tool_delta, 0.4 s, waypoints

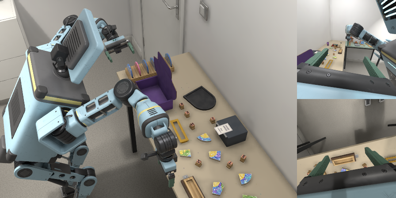R 22 1281 816, 0 100 0, -34 0 94, 110. L -181 1138 1424, 37 0 -93, -92 14 -36, 110. Base. Camera 1455, -3 72 70, 100 4 0

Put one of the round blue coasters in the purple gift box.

R500500500 L435547492464462563500
